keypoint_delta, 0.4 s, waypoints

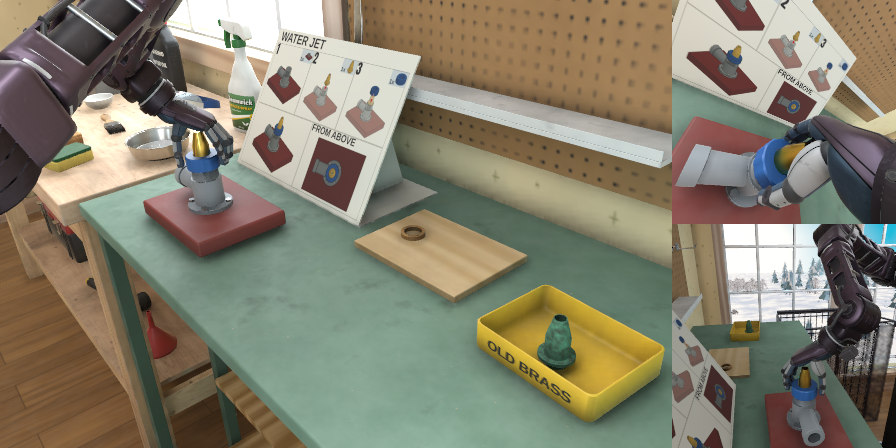R -259 393 1013, 0 100 0, 98 0 19, 63, tips 14 1 105, 18 77 105, 3 77 105, -10 73 102, -24 74 92. Base. Camera 515, -3 47 88, 100 7 0

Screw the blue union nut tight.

R500499501549500434450500565t499499500i500502500m500500500r500504500l500506499 B500500500
